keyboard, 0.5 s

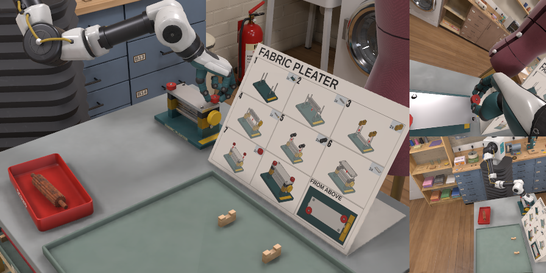R 21 673 1290, -1 100 0, 97 1 24, 17, tips 14 31 123, 24 63 125, 6 63 125, -9 40 58, -21 40 53. Base. Camera 786, 0 52 85, 100 0 0

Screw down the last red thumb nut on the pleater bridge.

> d1 e59 x15 index 0 -1 0 ring 0 1 -2 little 0 1 -2
